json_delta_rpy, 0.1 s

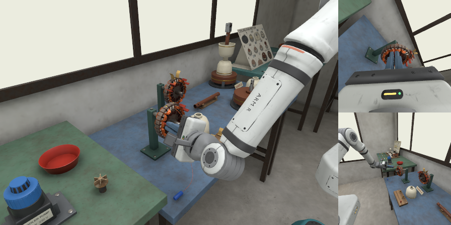R 456 510 933, 98 -10 -15, 9 -42 90, 2. Base. Camera 9 817 1267, 73 -50 -47, -57 -82 -2

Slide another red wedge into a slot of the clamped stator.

{"arm": {"position": {"x": 3.4, "y": -0.5, "z": -1.1}, "grip": 0.00}}
